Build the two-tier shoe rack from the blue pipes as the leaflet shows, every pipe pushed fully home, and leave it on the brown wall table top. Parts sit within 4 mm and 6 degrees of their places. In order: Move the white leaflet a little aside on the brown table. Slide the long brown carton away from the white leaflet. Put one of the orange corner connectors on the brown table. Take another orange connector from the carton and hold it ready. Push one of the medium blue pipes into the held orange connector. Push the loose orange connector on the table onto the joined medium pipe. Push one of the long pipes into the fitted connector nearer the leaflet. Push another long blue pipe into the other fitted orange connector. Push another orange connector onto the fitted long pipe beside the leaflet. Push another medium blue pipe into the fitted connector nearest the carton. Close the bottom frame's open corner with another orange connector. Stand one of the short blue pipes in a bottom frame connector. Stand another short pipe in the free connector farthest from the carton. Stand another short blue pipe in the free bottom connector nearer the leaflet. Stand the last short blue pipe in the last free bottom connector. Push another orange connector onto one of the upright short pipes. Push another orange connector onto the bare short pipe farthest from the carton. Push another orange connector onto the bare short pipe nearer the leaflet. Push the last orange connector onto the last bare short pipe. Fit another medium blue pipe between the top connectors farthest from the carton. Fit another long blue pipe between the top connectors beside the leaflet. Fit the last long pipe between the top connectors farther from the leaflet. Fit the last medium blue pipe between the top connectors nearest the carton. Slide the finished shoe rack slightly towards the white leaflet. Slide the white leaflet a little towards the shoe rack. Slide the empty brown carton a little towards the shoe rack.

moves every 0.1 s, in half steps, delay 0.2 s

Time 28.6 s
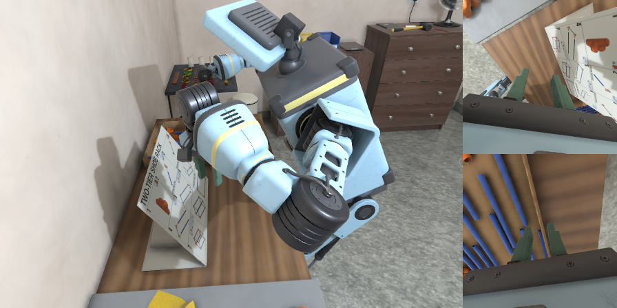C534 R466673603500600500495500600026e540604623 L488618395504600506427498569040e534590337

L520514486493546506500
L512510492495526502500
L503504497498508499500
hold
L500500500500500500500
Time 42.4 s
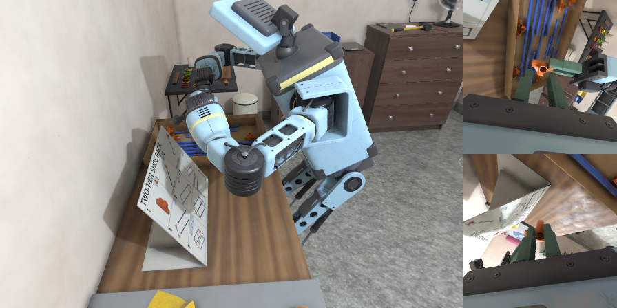C534 R475643515503571429567551554015e493603628 L475635500498570571497429570026e508609392

B489525500
B488527499
B487529499
B487531500
B486533500
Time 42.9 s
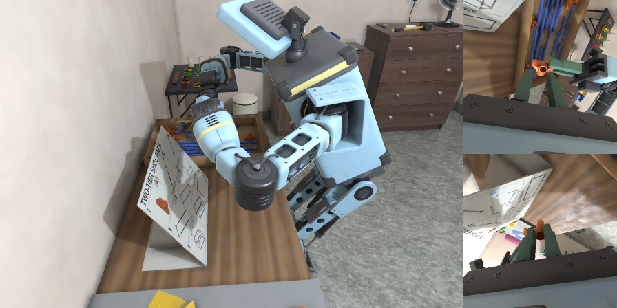C534 R481643501503571429567551554015e501603614 L481635486498570571497429570026e514609378

B485534499
B484535499
B484537499
B484538499
B484538499
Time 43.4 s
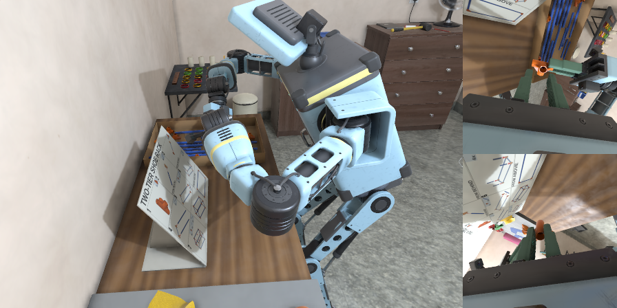C534 R491643482503571429568551553015e510603595 L491635468498570571498429570026e523609359

B483538500
B483539500
B483539499
B483539499
B483539499
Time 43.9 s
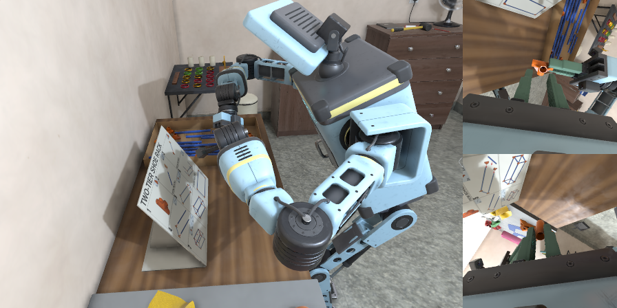C534 R500643461503571429568551553015e520603574 L500635447498570571498429570026e533609338

B483538499
B484537499
B485536500
B485535500
B485533499
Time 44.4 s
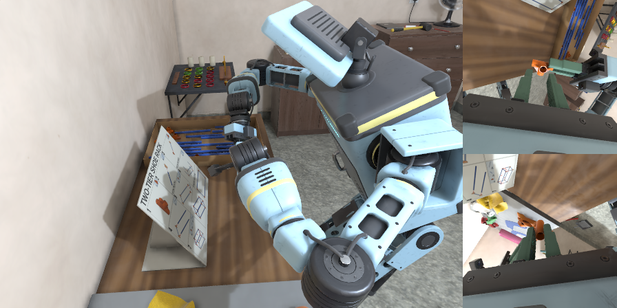C534 R509643443502571429568551553015e528603558 L509635428498570571498429570026e540609322

B486531499
B487530499
B488528500
B489526500
B489524499
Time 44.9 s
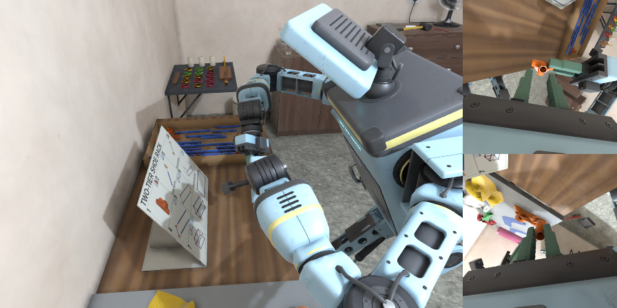C534 R518643424502571429568551553015e538603537 L518635409499570571498429570026e550609301

B490522499
B492519500
B493516500
B494514500
B495511500
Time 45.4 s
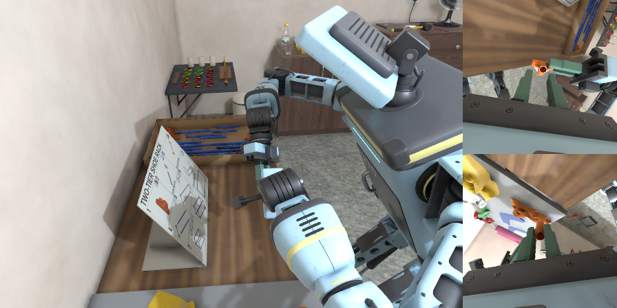C534 R523643413502571429568551553015e544603526 L523635398499570571498429570026e555609290

B496508500
B498506500
hold
hold
hold
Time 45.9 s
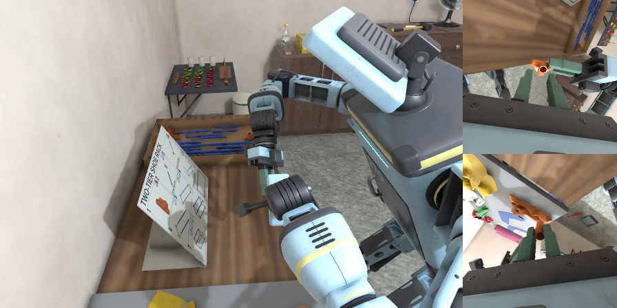C534 R525643409502571429568551553015e546603522 L525635394499570571498429570026e557609286

hold
hold
hold
hold
R506510496507520481500 L506486479
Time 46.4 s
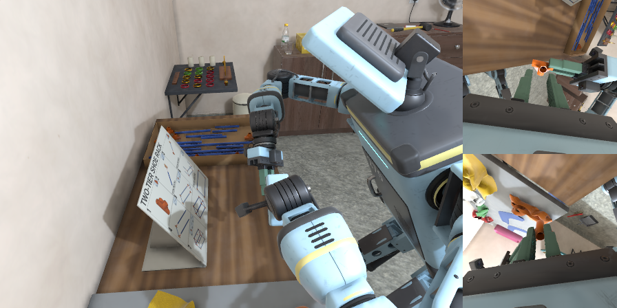C534 R525643409502571429568551553015e546603522 L525635394499570571498429570026e557609286

R512520492514540463500 L513472456
R513524488517550455500 L521460435
R515526489519552456500 L523454425
R515524489518554458500 L523450423
R513524490518556460500e482476469 L522452427
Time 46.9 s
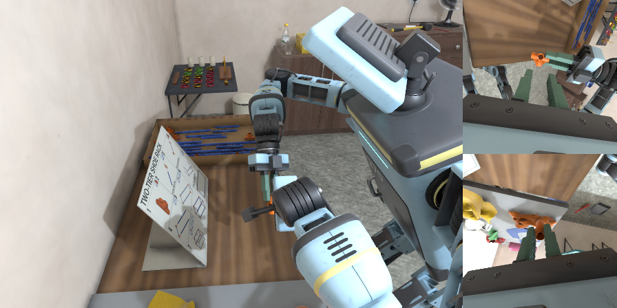C534 R528648407502578438594520528015e542600517 L529627381498570571498429570026e567606277

R514526491519558462500 L519460439
R514524491518558464500 L515470455
R514524491518560464500 L507484477
R513524490517562466500
R513524490519562469500e482488457
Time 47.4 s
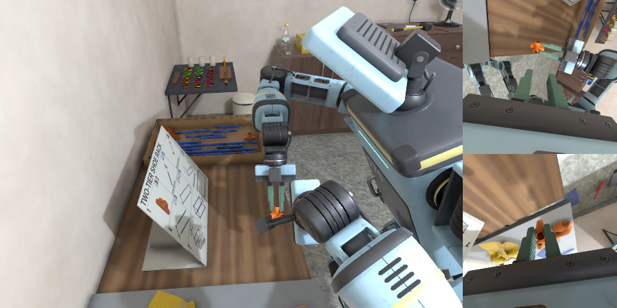C534 R532655404501588452595484474015e537596507 L533618367498570571498429570026e579603270

R514524491518562470500e485486456 L500502500e503494497
R514524491519564473500e485488456
R514524491518564477500e486492452
R514524491517566479500e488496454 L500500500
R513524490517566479500e489496451
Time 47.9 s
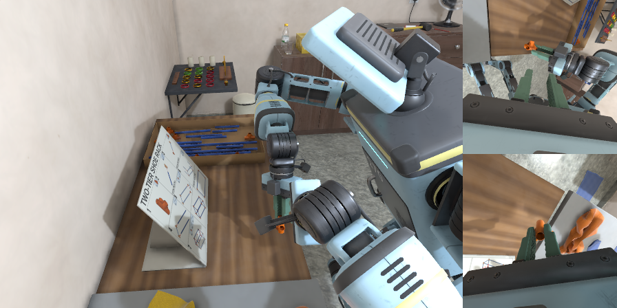C534 R536662401501594467557472422015e532593495 L533618367499570571498429570026e579602270

R514524491518566481500e490498449
R514524491519568484500e490502453
R514524491518568488500e492500454
R514522491517568489500e494502448
R514524491516570491500e495502451
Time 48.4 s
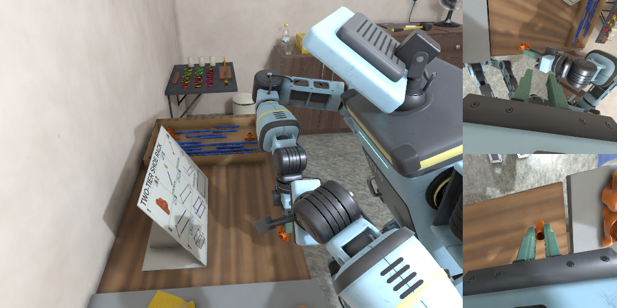C534 R539669399500599483494483402015e530593482 L533618367499570571498429570026e579602270

R514528491518568492500
R512528492515560495500
R511530494511550498500
R505532498509532499500
R503532499504516500500
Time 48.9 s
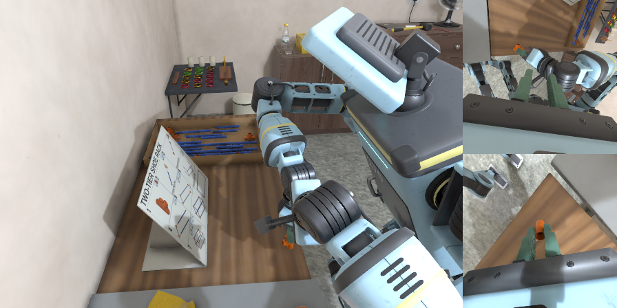C534 R543676396500600498439498421015e529595469 L533618367499570571498429570026e579602270

R501530498502508501500
R501528498
R500518500
hold
hold
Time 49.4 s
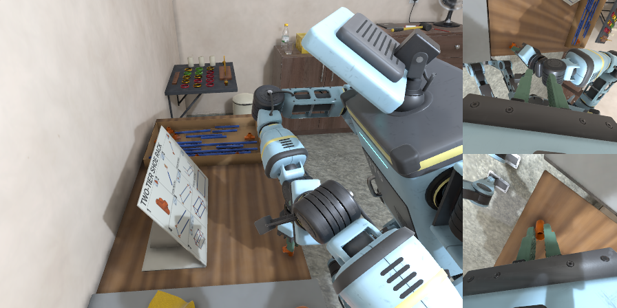C534 R543684396500600500433500426015e529600466 L533618367499570571498429570026e579602270

hold
R500500500500500500510
R500500500500500500509
hold
hold
R500496500 L500496500
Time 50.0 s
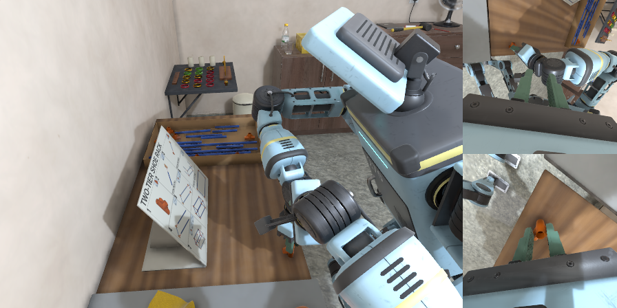C534 R543684396500600500433500426024e529600466 L533618367499570571498429570026e579602270

R499476502 L499476502500496496500
R499458508500496500500 L499458504501488487497
R491464535498480499500e502468539 L498462510500472472500
R481478566500466500500 L498478516501458458500
R472488588500456500500 L497488520502452451500
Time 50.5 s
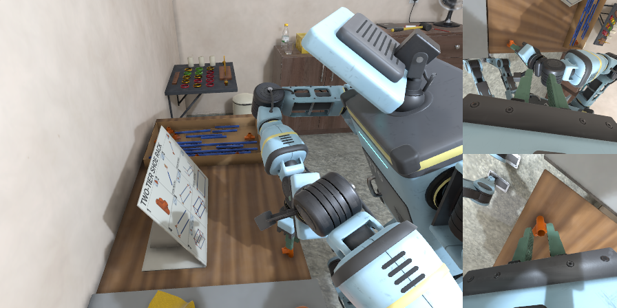C534 R543678398500600500435500424024e529595471 L533612367499570571488429570023e577599271

R471496598500450500500 L497494518502450449500
R470498600500448500500 L497496518502450449500
R470498600500446500500e528486599 L497496518502452451500
R470496600500446500500 L497498518502452451500
R471498602502448501500 L497500518502450451500
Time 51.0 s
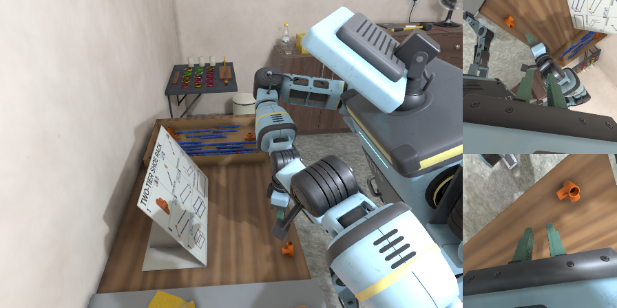C534 R535675423500600499475499403024e534591498 L532609373499570571430449550023e573596273

R471500602502448501500 L498502516502450451500e491484507
R470496600500446500500 L498500516502452451500e491482507
R470496600500446500500e529498548 L497498518502452449500e490482509
R467496601501448503500e557498574 L495500518502450449500
R471498602499448502500e562510573 L496502516502450451500
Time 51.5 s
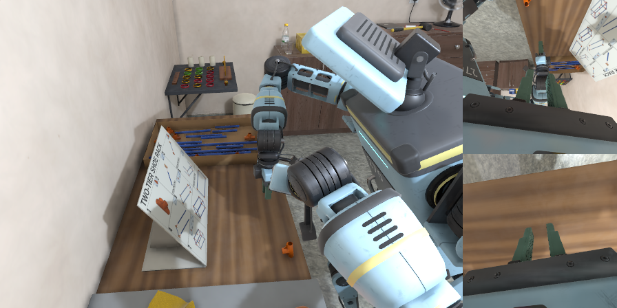C534 R527674451501600500525499403024e547589522 L532609377499570571401490508023e570592275

R471498602500446500500e559508564 L499500519500452451500
R469498602502446501500e555508551 L497502518500452451500
R469498602502446501500e553510546 L496506516501452453500
R470498600500446500500e551510541 L498514512503460460500
R470498600500446500500e546510535 L498520510501470470500
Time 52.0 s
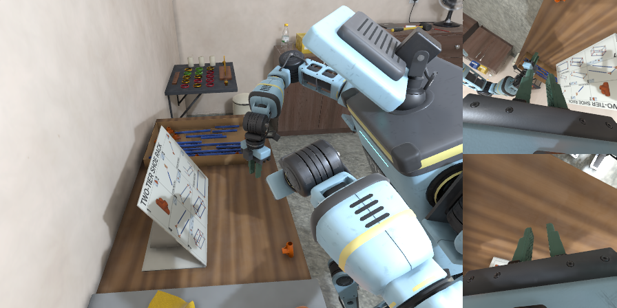C534 R519674479500600500569500427024e564592538 L531610382499571571414536463023e568587278

R469496602502448501500e541510527 L500516506499484485500
R469496602501448503500e534508522
R472498601501446503500e528508517
R472498601502446501500e519508512 L500498500500500500500
R471500596502448501500e510506506
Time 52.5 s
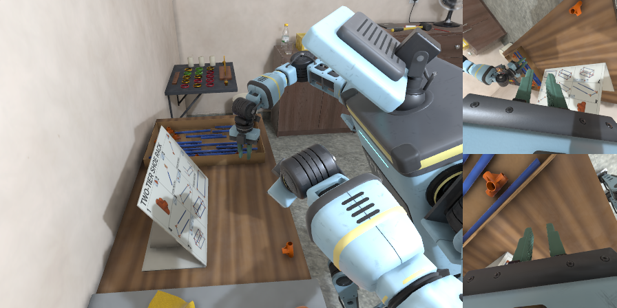C534 R510673507500600499595500470024e575595545 L531613384499571571430550449023e567587278

R473506586500454500500 L498500499
R483524556502470501500
R493538523502488501500e494520498
R498526506502496501500e498516499
hold
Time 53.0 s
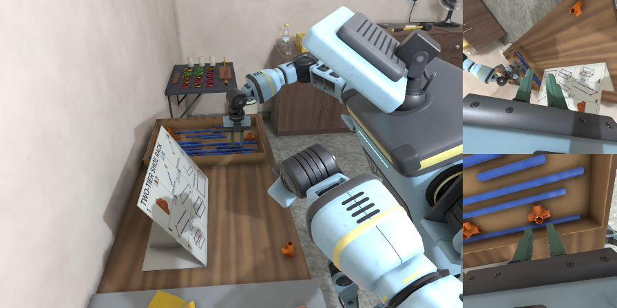C534 R504676528500600500600500507024e575598546 L530613384499571571430550449023e567587278

hold
R500502500
R498504499
R500518496500504500500
R503532493500508500500
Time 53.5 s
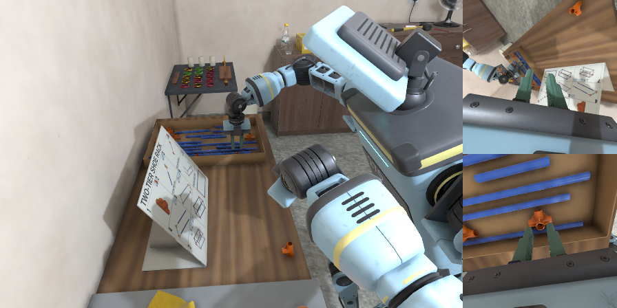C534 R504679528500600500600500508024e575599546 L530613384499571571430550449023e567587278

R502534494
R501528498
R501516498
hold
hold
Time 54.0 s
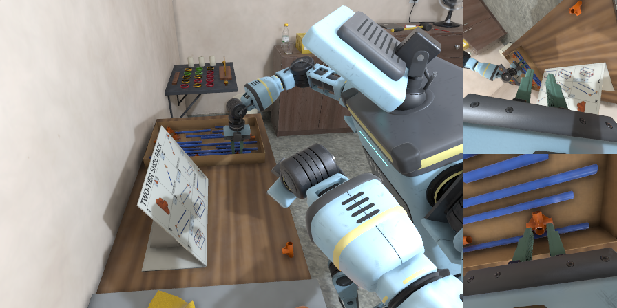C534 R504686527500600500600500505024e573601545 L530613384499571571430550449023e567587278

R500500500500502500476
hold
hold
hold
hold
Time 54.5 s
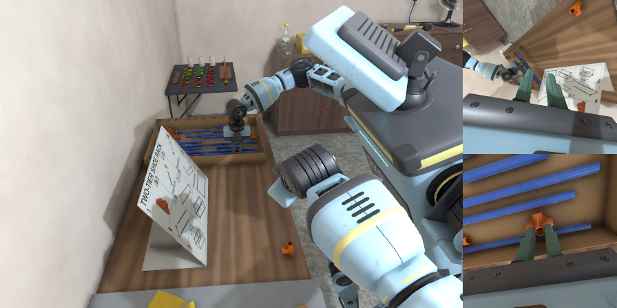C534 R504685527499600500600501504016e573601545 L530613384499571571430550449023e567587278

hold
R504486501 L496522511
R504462501 L487546523
R500444500 L481564531500498500500
R500438500498500499500 L479574537
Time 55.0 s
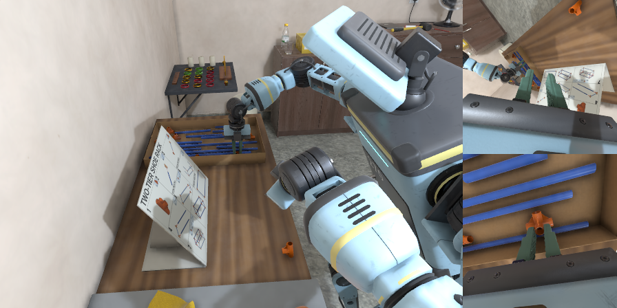C534 R504681527500600500600500504015e575600546 L529618387499571571430550449023e565589280

R500424500 L483572538
R499408497 L486564535
R501400492498496499500 L492550531
R504402478496490499500e507472498 L495536528
R509418450491480501500e503470497 L498518516
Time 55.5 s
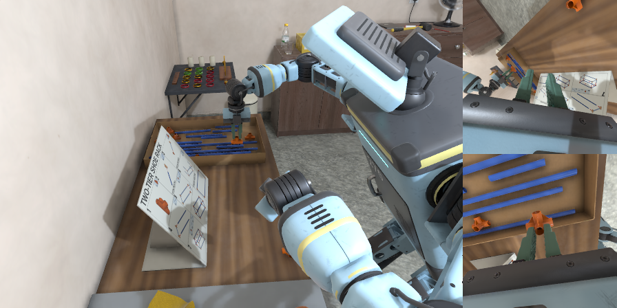C534 R504659526500600499600500505015e579595547 L525636396498571571431550448023e556595286

R513440421485470501500 L500506504e497498503
R519466402482464502500 Le502488501
R520484394480460503500e491500496 L500498500
R519498391478458507500e487508495
R519502391478460507500
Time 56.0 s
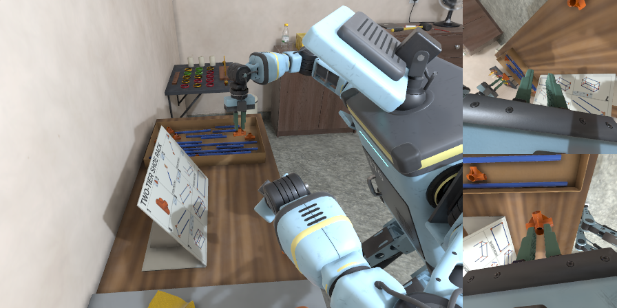C534 R508644505500599486594505533015e578590546 L525638399498571571431550448023e555595288

R517496389477460510500
R520500388477460510500
R519500389476460512500
R519500389477460515500e470498482
R519498389476462517500e470496482
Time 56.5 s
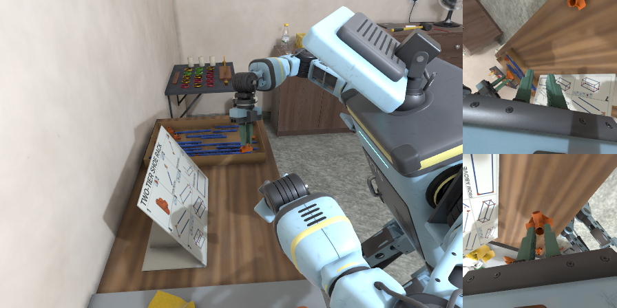C534 R513644477501595468577520561015e574591544 L525638399498571571431550448023e554595288

R519498389478462517500e464500477
R517498391478462519500e459506473
R517498391477464521500e458508471
R519496389476466523500e458506469
R519496389475466525500e455508466
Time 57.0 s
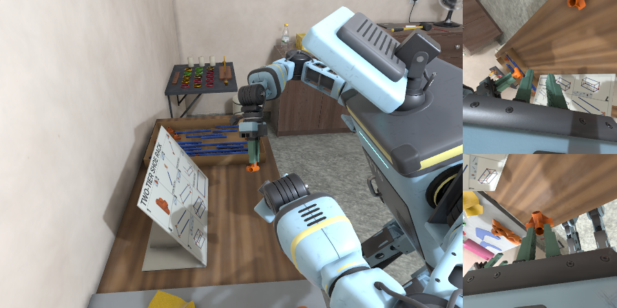C534 R519643444501585448541547578015e562591537 L525638399498571571431550448023e554595288

R519498391477466526500
R517498395477468526500
R513496411481474522500
R512498432485482518500
R506498462491492512500
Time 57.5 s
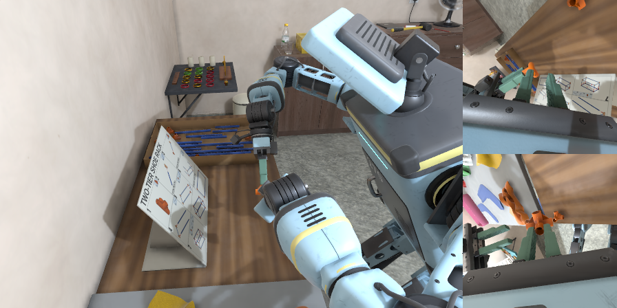C534 R524643416502574432505568574015e549594526 L525638398498571571431550448023e554595288

hold
hold
hold
hold
hold
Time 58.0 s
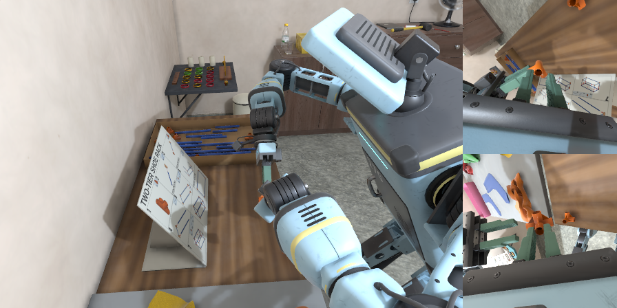C534 R525642411501571429499571571015e547595524 L525638399498571571431550448023e554595288

hold
R498502499
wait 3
L499512513501502498500
L500522523501504498500
L499524525
L498520521
